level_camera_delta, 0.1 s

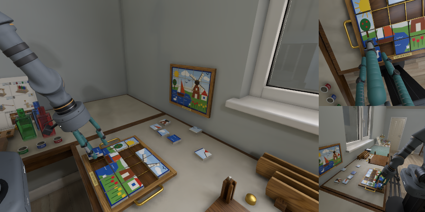R -258 378 498, 25 95 20, 90 -16 -41, 61. Base. Camera 431, 0 37 93, 100 1 0

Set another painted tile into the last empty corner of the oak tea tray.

R500509501500500500496 B500500500
